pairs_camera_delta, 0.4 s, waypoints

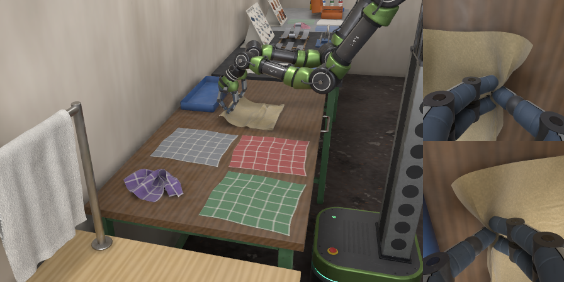R 122 -214 1960, 1 90 44, 96 12 -26, 0, tips 0 -7 146, 12 4 147, -12 5 148. L 74 -141 1817, 1 89 45, -96 -12 26, 0, tips 0 8 145, 12 -4 147, -12 -3 146. Base. Camera 1585, -3 -89 -45

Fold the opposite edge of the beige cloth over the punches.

R: position x=+34 y=-56 z=-38 rotation rx=+1.3 ry=-1.4 rz=+2.6 grip=+1 thumb thumb_x=+0 thumb_y=+25 thumb_z=-15 index index_x=+0 index_y=-19 index_z=-11 middle middle_x=+0 middle_y=-22 middle_z=-11 | L: position x=+33 y=-55 z=-39 rotation rx=+0.9 ry=-1.4 rz=+2.7 grip=+1 thumb thumb_x=+0 thumb_y=-24 thumb_z=-14 index index_x=+0 index_y=+20 index_z=-11 middle middle_x=+0 middle_y=+17 middle_z=-9 | base forward=+0 left=+0 turn_left=+0.0
